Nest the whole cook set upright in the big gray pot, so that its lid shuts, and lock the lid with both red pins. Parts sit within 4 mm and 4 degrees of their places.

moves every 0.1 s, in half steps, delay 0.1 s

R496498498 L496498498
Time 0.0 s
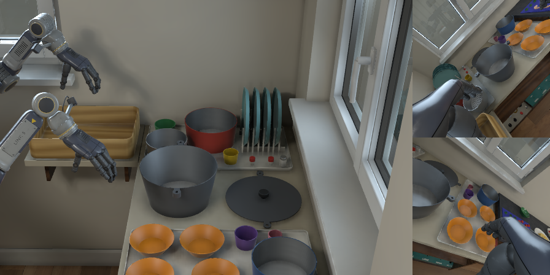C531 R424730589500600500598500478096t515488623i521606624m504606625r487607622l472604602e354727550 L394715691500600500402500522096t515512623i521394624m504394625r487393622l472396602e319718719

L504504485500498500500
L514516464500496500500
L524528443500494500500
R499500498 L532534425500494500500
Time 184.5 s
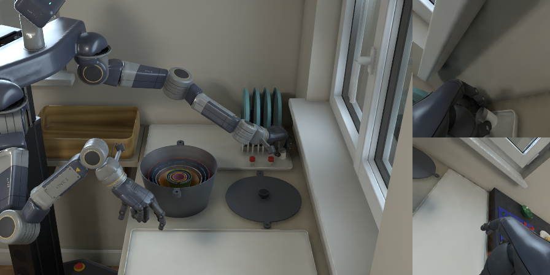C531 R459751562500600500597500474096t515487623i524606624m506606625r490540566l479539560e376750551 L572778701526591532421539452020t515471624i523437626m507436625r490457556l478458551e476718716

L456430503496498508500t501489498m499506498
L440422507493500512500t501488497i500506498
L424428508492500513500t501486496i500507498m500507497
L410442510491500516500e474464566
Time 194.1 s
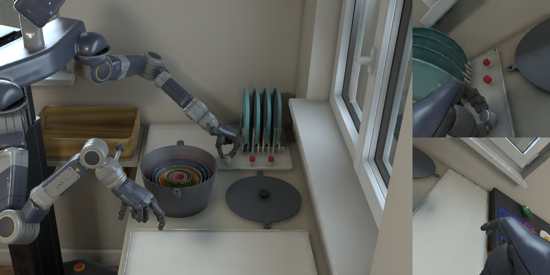C531 R459751562500600500597500474096t515487623i524606624m506606625r490540566l479539560e376750551 L523788704503600501406504465019t515472625i524439626m506437626r490460566l478461559e448721756

Lt501492498i500501499m500503499r500500497
Lt501494499r500500497l501500497
Li499503499r500500497l500500498
Lt500494499i499504499m500503499l500500498
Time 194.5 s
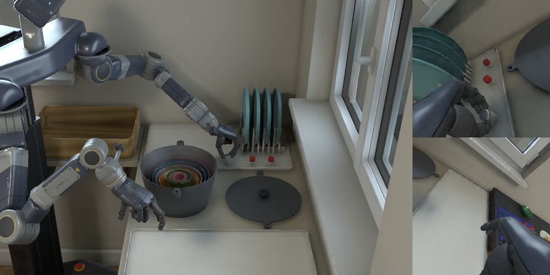C531 R459751562500600500597500474096t515487623i524606624m506606625r490540566l479539560e376750551 L523788704503600501406504465018t515470624i524438625m507437625r490460562l479461556e448721756

Lr500499498l500499498
Lr500499498
Lt501493498r500499498l500499498
L497488499
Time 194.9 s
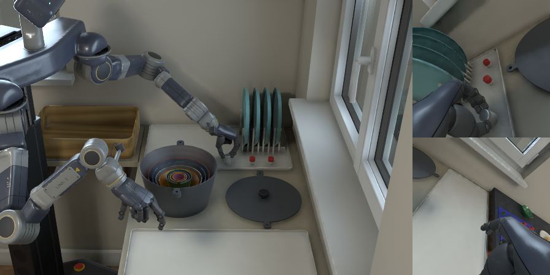C531 R459751562500600500597500474096t515487623i524606624m506606625r490540566l479539560e376750551 L523788704503600501406504465017t515470625i524438625m507437625r490459560l479460554e448721756

L497468499
L495446496500502500500
L488428486500506500500e507464507
L478416474500508500500e508456509
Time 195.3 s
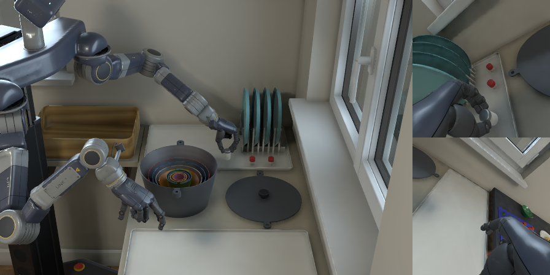C531 R459751562500600500597500474096t515487623i524606624m506606625r490540566l479539560e376750551 L522777703503600501406504467017t515470624i524438625m507437626r490459559l478459553e449717758

L473410467500510500500e511454505
L471410464500512500500r500499499e511454502
L467412459500512500500t501492498i499504499m499504498e515456497
L461418454500512500500i499505499r500499498l500500499e517462493
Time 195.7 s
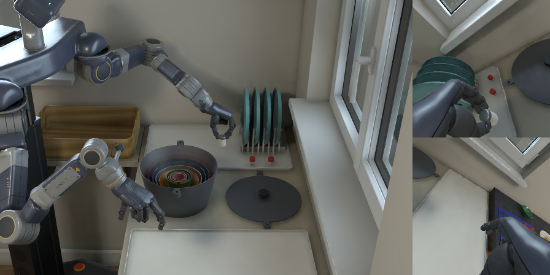C531 R459751562500600500597500474096t515487623i524606624m506606625r490540566l479539560e376750551 L517760696504600501404504474017t515470624i524438625m507437625r490458559l478459553e450709759

L456428445500512500500t501491498l500499499e525466483
L449444436500512500500r500499498l500499498e531472479
L442464428500512500500e539480469
L438480423501512502500e547488459
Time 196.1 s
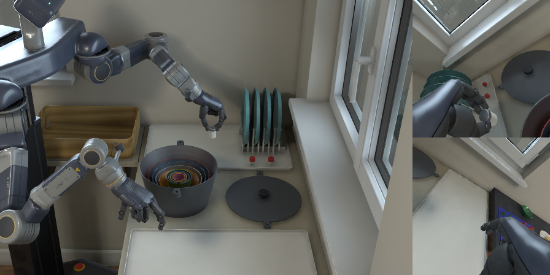C531 R459751562500600500597500474096t515487623i524606624m506606625r490540566l479539560e376750551 L505746682504600500401504484017t515469624i523438626m506438625r490457556l478458551e457700754

L436492420501512502500t501493498e554492444
L436500420498512501500i500504498m500503499e552500438
L436508420498512501500r500500501l501500501e552506431
L438512423500510500500t501492498e552504424
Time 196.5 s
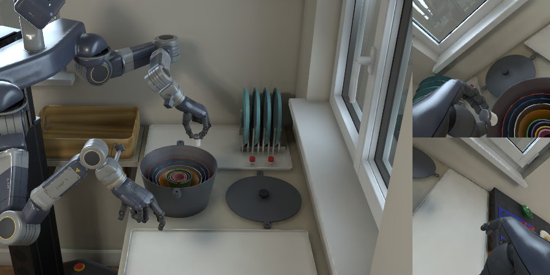C531 R459751562500600500597500474096t515487623i524606624m506606625r490540566l479539560e377750550 L492746664504600500400504493017t515470624i524438625m506438625r490457556l478458551e468700741

L444516432500510500500t501494498i499503499l501501501e544506422
L452518443500508500500r500501501e534512433
L464516457500506500500t501494499e524510443
L476510472498504501500l500500501
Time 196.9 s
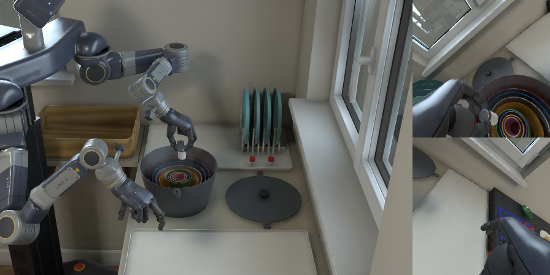C531 R459751561500600500597500474096t515487623i524606624m506606625r490540566l479539560e376750551 L481750651504600500400504499017t515470624i524438625m506438625r490458558l479459552e476701725

hold
L497500499
L498498501
hold
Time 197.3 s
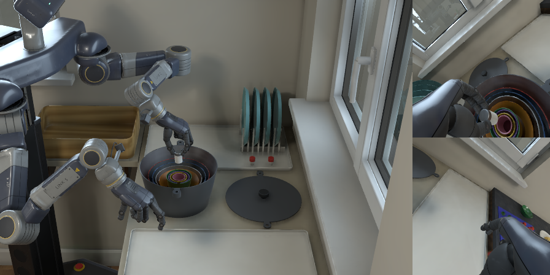C531 R459751562500600500597500474096t515487623i524606624m506606625r490540566l479539560e376750551 L480750650503600499400503500017t515470625i524438625m506438625r490458558l479459553e477702724

hold
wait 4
L498516501506500501500
L500534500508500502500t500493498
L500548500506500501500
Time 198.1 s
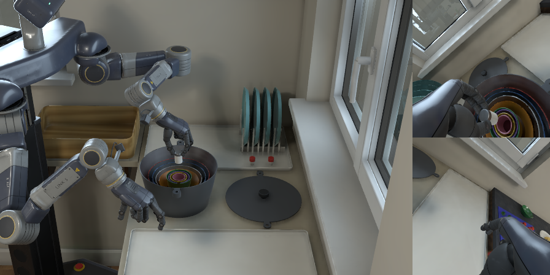C531 R459751562500600500597500474096t515487623i524606624m506606625r490540566l479539560e376750551 L480753650503600502400503500017t515470625i524438625m506438625r490458558l479459553e477703722

L498554501e498522494
L497548502e499514498
L498538501e498514497
L498532501
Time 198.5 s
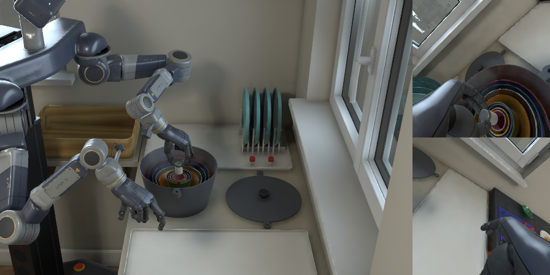C531 R459751561500600500597500474096t515487623i524606624m506606625r490540566l479539560e376750551 L480763650502600504400502500017t515470624i524438625m506438625r490458558l479459553e477707722

L498530501
L498528501500500500500
L498526501
L498516501
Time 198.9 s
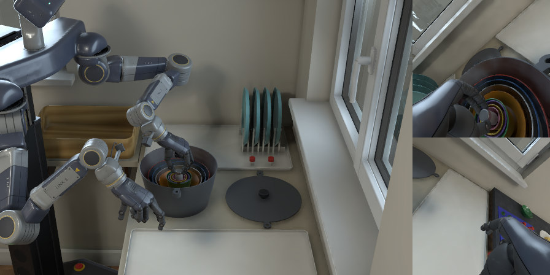C531 R459751561500600500597500474096t515487623i524606624m506606625r490540566l479539560e376750551 L480770650502600504400502500017t515470624i524438625m506438625r490458558l479459553e476711722

hold
hold
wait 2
Lt500495499m500502500r500500501
Li500502500l500501501
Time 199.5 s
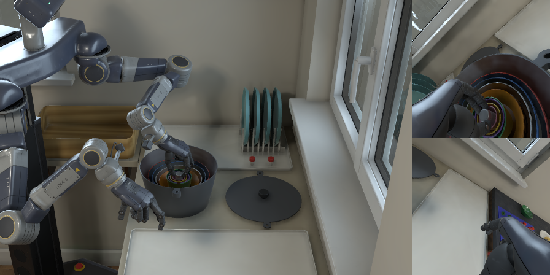C531 R459751561500600500597500474096t515487623i524606624m506606625r490540566l479539560e376750551 L480772650502600504400502500017t515470624i524438625m506438625r490458558l479459553e476711722

Lt500496499m500501499
Lt500499500i500501500l500499500
Lt500501500i500500499m500500499r500500499l500499499
Lt500502500i500498500m500498500
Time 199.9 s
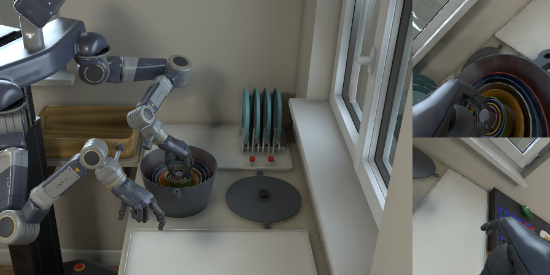C531 R459751561500600500597500474096t515487623i524606624m506606625r490540566l479539560e376750551 L481772650502600504400502500018t515470624i524438626m506437625r490458559l478460554e476711722

Lt500503500i500496500m500496501
Lt500504500i500495500m500495500
Lt500504500i500495500m500495500r500501503l500500502
Lr500501505
